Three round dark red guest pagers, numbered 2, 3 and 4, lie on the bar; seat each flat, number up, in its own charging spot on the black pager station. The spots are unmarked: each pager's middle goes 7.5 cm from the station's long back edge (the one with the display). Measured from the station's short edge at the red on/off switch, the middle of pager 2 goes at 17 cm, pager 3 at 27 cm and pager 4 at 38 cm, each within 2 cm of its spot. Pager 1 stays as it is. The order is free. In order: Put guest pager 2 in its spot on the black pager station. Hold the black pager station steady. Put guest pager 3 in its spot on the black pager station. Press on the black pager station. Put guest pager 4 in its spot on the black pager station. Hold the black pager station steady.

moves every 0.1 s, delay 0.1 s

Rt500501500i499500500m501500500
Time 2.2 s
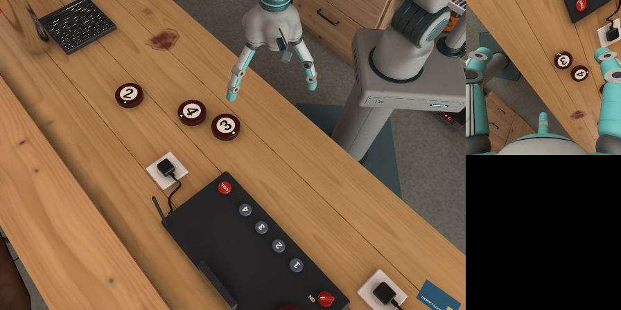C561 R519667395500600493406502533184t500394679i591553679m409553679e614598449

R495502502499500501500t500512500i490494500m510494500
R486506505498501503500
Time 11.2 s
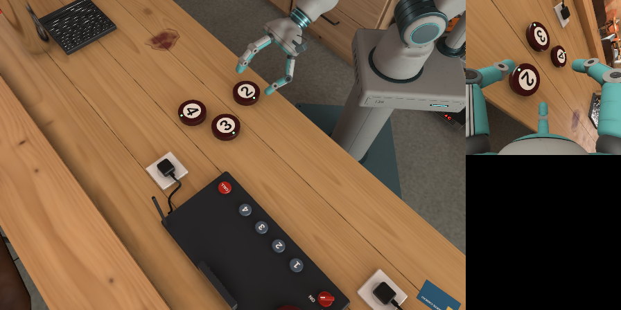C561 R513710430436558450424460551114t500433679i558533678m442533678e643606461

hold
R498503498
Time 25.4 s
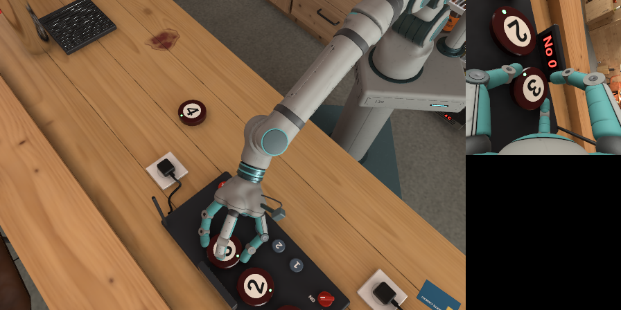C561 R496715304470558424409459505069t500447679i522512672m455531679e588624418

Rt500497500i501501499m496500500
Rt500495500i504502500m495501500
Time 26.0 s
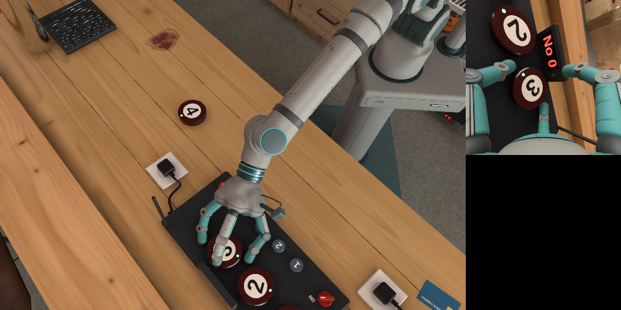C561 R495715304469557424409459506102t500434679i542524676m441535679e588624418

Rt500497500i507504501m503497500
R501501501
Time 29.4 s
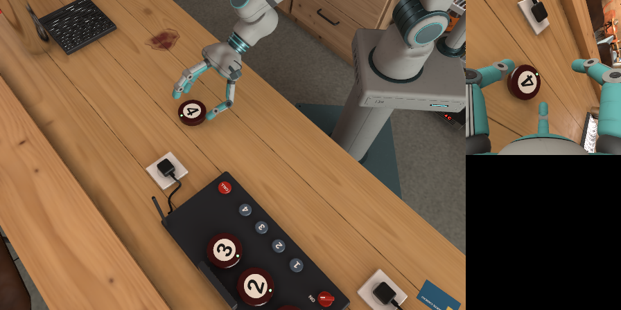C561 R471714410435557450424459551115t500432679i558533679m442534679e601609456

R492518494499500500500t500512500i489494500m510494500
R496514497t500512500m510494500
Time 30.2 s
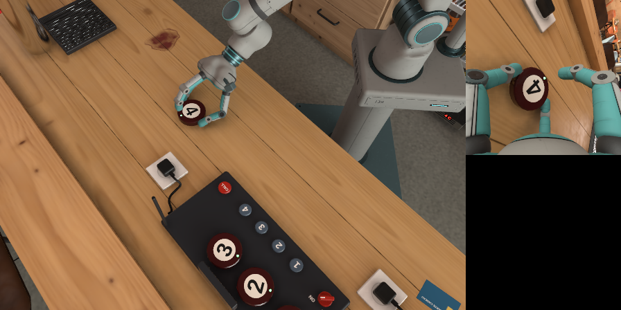C561 R468722408435557449424459551073t500447678i528517672m458532678e594614455

Rt500537487i484491493m533463481
R500498500t500531491i501500504m521462487
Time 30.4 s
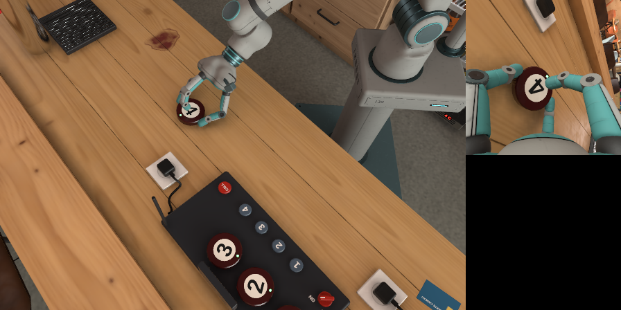C561 R468722407435557449424459551056t500448678i510506663m467537676e594615455

R500494500t500526493i510506508m513463491
R500488500t500520495i516509510m505466495
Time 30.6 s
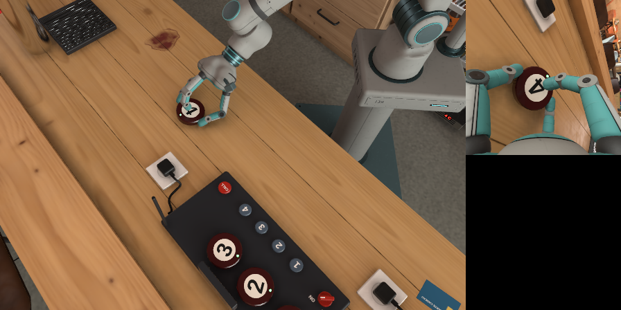C561 R468722407435557449424459551056t500448678i510506665m466537676e594614455

R500480498t501516496i517510508m501472497
R500475495t501513497i515509506m501479498
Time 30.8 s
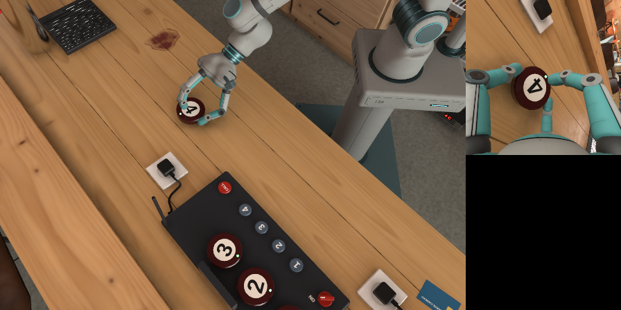C561 R468720407435557449424459551063t500446679i517510670m462534678e595613455

R500475493i511506503m506482497
R501481493t501518496i501500500m515480494
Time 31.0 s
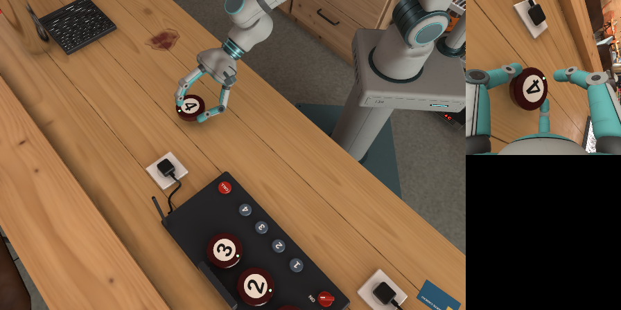C561 R468713406435557449424459551076t500446679i529517675m453530680e597611455

R500489496t501524493i489494495m526475489
Rt500530491i481489491m533471485
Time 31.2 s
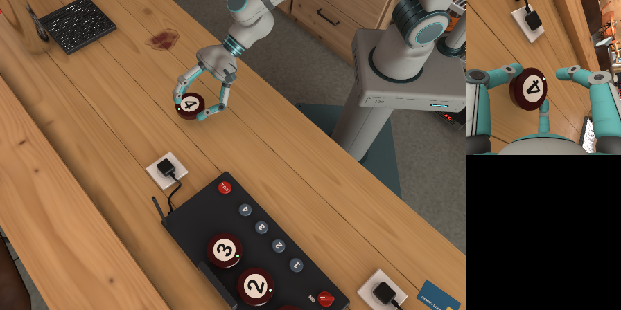C561 R468709405435557449424459551077t500447679i530517675m452529679e599609454

R500500499
Rt500527491i495497497m527470487
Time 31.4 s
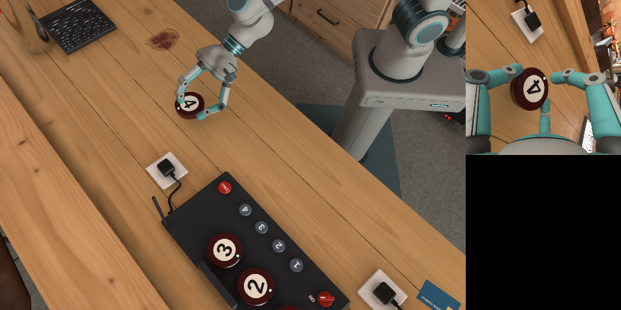C561 R468709405435557449424459551065t500448679i518511670m456532679e599609454

R500499498t501521494i507504504m519471491
R501498490500498500500t501516496i514508507m511474494
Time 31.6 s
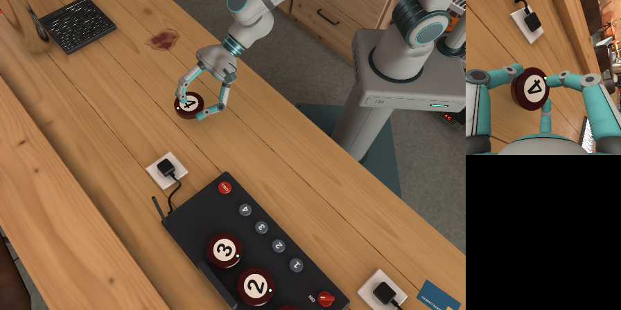C561 R468709404435557449424459551062t500448679i515509668m457533679e599609454

R503495479500496500500t501513497i515509507m508478496
R504493468500494500500t501512497i511506504m508480496
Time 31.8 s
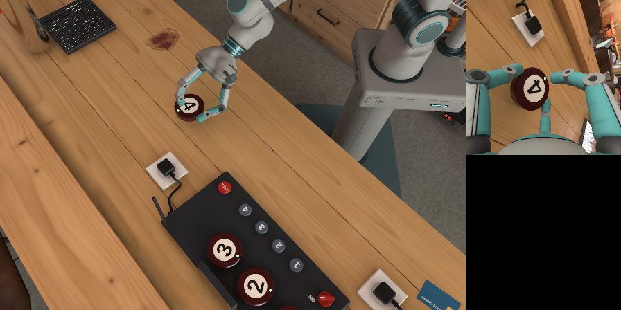C561 R468709401436557448423459549070t500447679i524514673m455531679e599609454

R504491459500492501500t501516496i502501501m514479495
R505492454500491500500t501523493i491495496m524475490
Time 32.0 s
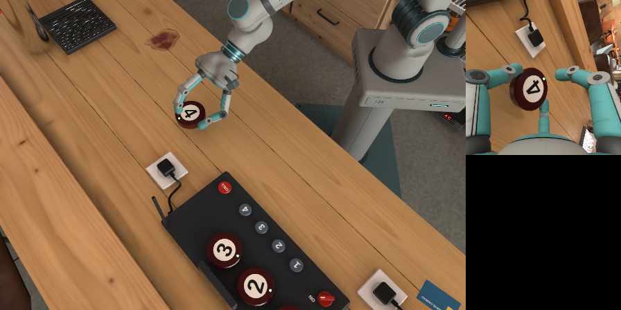C561 R469707396438557446422459547076t500447679i530517675m452530679e599609452

R506492452500491500500t501528491i484491492m531471486
R506492451500491500500t501529491m531471486
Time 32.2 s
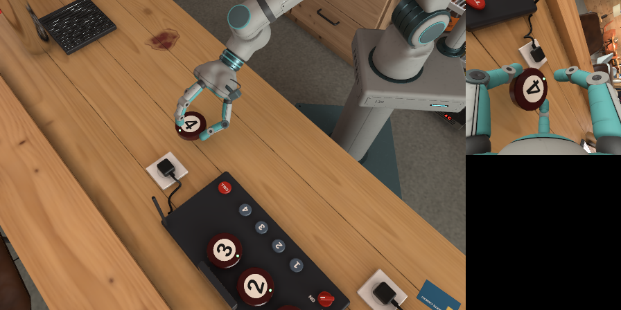C561 R471705383443557441418459540072t500447679i525515673m453530679e598609450

R507493451500490500500t501526492i494497497m528471487
R507495451500490500500t501523493i503502502m523471489
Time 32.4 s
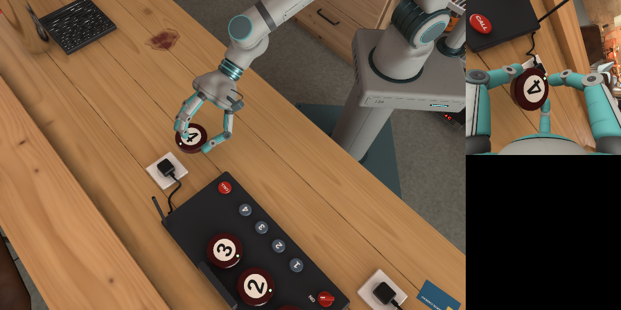C561 R472704374446557438416459535065t500448679i517510669m455532679e596609447

R507496450499491500500t501520495i508504505m518472492
R507496450499491501500t501518495i509505505m515473493
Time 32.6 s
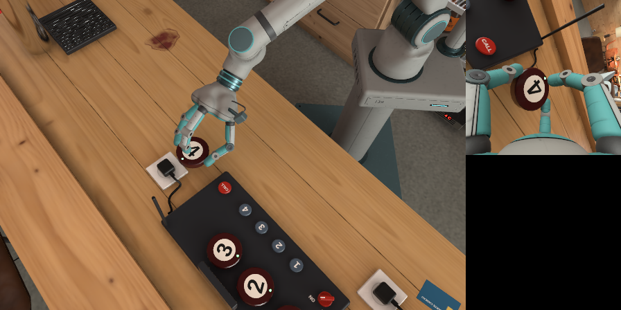C561 R474703360452557434413459527065t500448679i518511670m455532679e594611443

R507497451500491501500t501517496i508504504m513474494
R507498451500490500500t501516496m513476494
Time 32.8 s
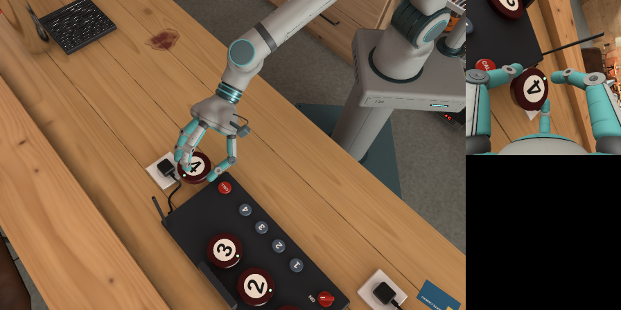C561 R476702349456557430412459522070t500448679i524514673m454531679e592612439

R506500451499491500500t501518496i501500500m517475493
R504511457499492500500t501521494i496498498m521475491
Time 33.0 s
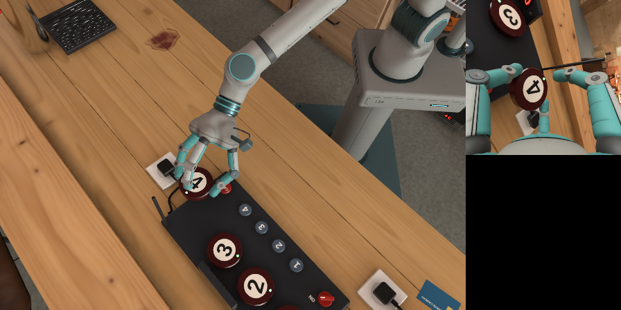C561 R478702338462557427410459515073t500447679i527515674m452530679e590615435

R500520465499494500500t501522494i494497497m523474491
R498525477500496500500t501522494
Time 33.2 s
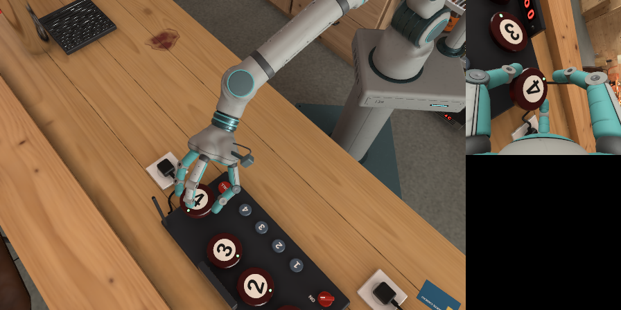C561 R479705329466557425409459510072t500447679i525514673m452530679e586618430

R497524488t501522494i498499499m522474491
R498517496t501521494i501501500m521474491
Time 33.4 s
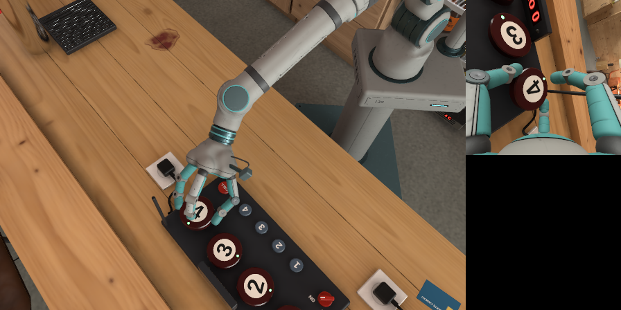C561 R478711324468558425409459507069t500447679i521512672m452530679e583622426

R499510499t501516496m518485495
R499505500t500505499i501500500m506493499
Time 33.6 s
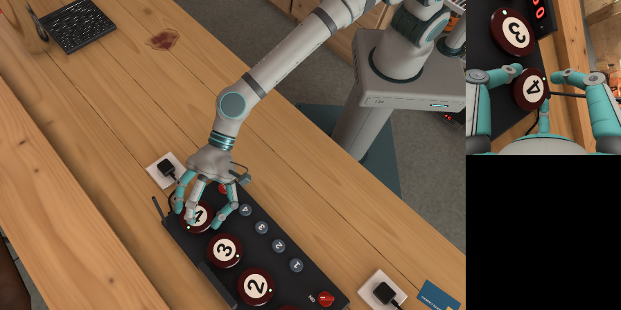C561 R478714323468557425409459508070t500447679i522513672m452530679e581625425

Rt500499500m499500500
Rt500496500i502501500m496500500
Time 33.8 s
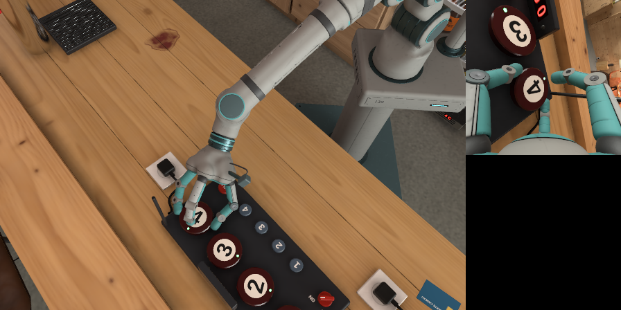C561 R478715324468557425409459508071t500447679i523513672m453531679e581625425

R500500500t500495500i504502501m495501500
Rt500484499i528516505m485506499
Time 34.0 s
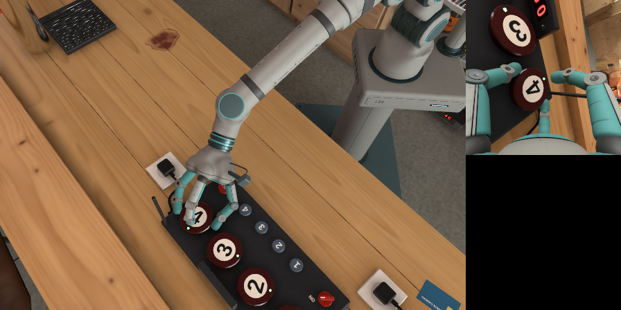C561 R478715324467557425409459508075t500444679i523513672m450532679e581626425

Ri530518506m485506499
Rt500488500i527516505m493503500
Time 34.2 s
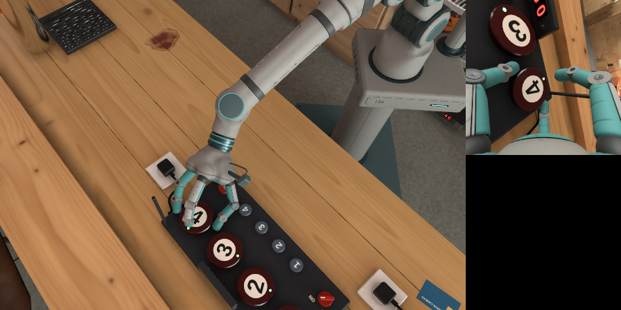C561 R478715323467557425409459508084t500441679i529517674m447533679e581626425

R501503501500500500500t500492500i514509502m499499500
Ri507504501
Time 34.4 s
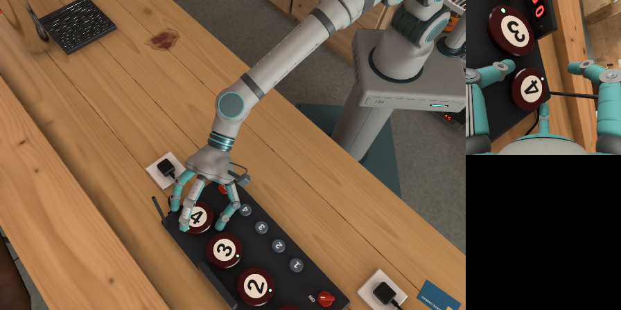C561 R478714323467557424409459508113t500433678i553531678m439536679e581625425

R502502501m501497500
R503499502t500494501
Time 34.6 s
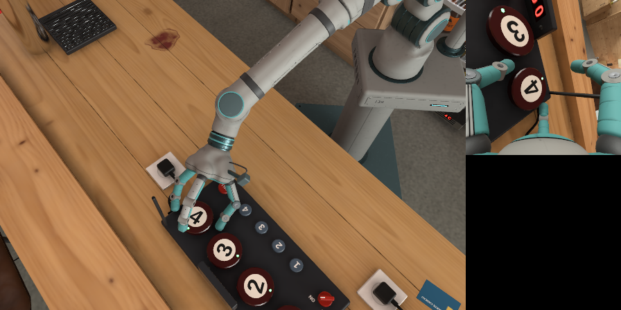C561 R478714324467556424409459509116t500432678i557533679m440535679e581625425

R503492505m500499500
R504484507t500493501i504502500m498501500
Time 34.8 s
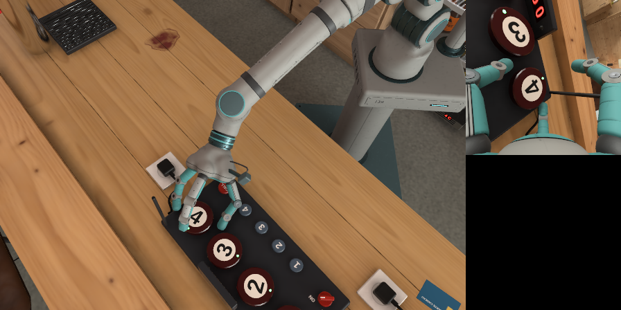C561 R478714324467557424409459508118t500428679i557533679m440534679e581625426

R506475513t500487500i514508500m488508500
R509469520t500487500i517510500m485509500
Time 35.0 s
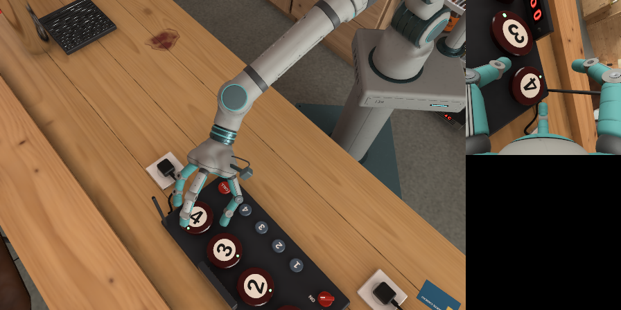C561 R479710326467557424409459508123t500424679i559534679m439534679e583623427

R512467528
R515469535
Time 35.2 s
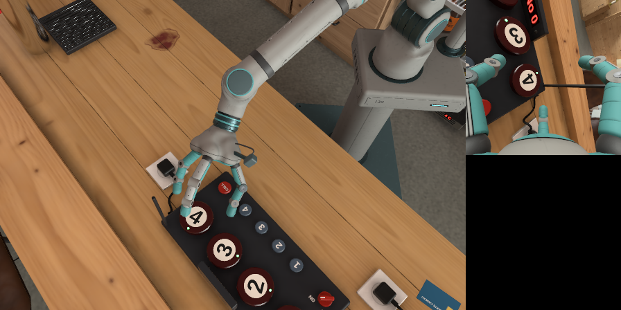C561 R481702331467556424410458508147t500415679i571541679m429541679e587618431

R516473537
R515476534
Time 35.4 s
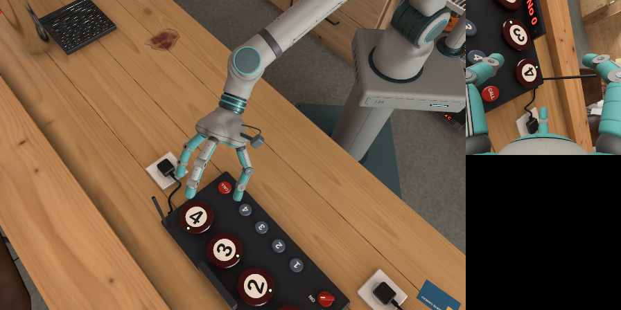C561 R485696339467556424410458509153t500413679i575543679m426543679e592613436

R513482528
R509486521
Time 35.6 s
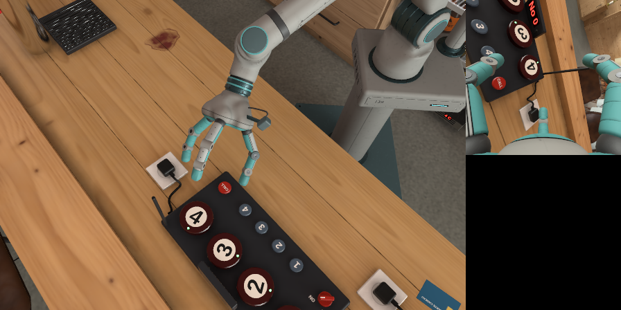C561 R488691346467556424410458509153t500413679i575543679m425543679e597609441

R505492512
hold
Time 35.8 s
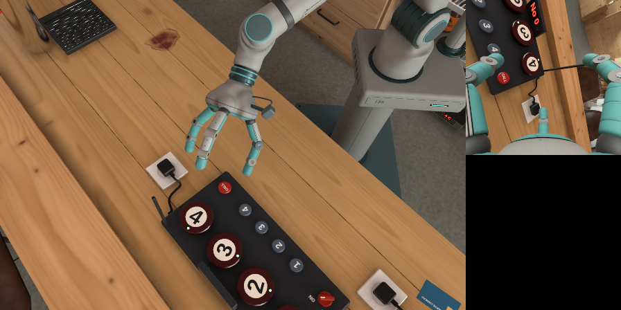C561 R490688351467556424410458508153t500413679i575543679m425543679e601607444

R500500501
hold
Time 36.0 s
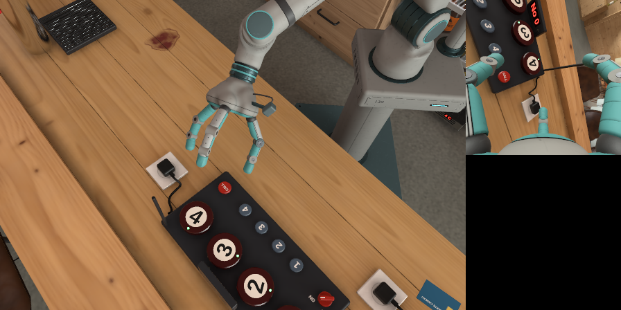C561 R490688351467557424409458508153t500413679i575543679m425543679e602606445

hold
hold
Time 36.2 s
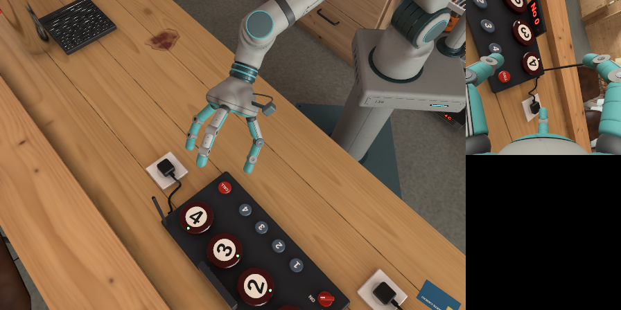C561 R490688351467557424409459508153t500413679i575543679m425543679e602606445

hold
hold
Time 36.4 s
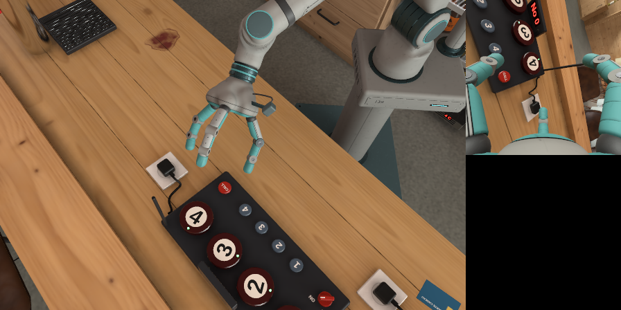C561 R490688351467557424409459508153t500413679i575543679m425543679e602606445

hold
hold
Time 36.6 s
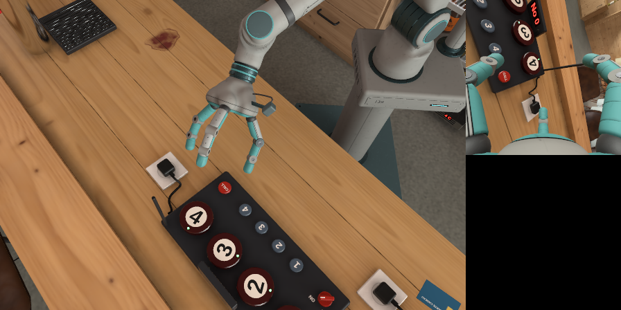C561 R490688351467557424409459508153t500413679i575543679m425543679e602606445

done
